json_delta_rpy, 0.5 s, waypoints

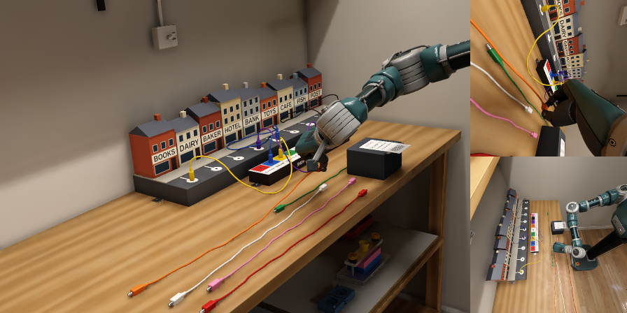R 516 62 77, 7 -60 -79, 99 -3 10, 0, tips 15 37 124, 16 58 127, 7 45 63, -10 43 56, -22 42 51. Base. Camera -160 1148 550, 62 -71 -32, -77 -64 -8

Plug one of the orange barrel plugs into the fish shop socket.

{"arm": {"position": {"x": -56.3, "y": -98.9, "z": 86.8}, "rotation": {"roll": 15.9, "pitch": -8.9, "yaw": -14.6}, "thumb": {"thumb_x": 4.9, "thumb_y": 31.5, "thumb_z": -15.0}, "index": {"index_x": 7.2, "index_y": -35.9, "index_z": -18.0}, "middle": {"middle_x": 0.0, "middle_y": -0.5, "middle_z": 0.2}, "ring": {"ring_x": -0.5, "ring_y": -0.5, "ring_z": 0.2}, "little": {"little_x": 0.7, "little_y": -0.4, "little_z": 0.4}}, "base": {"forward": 0.0, "left": -0.1, "turn_left": 0.0}}
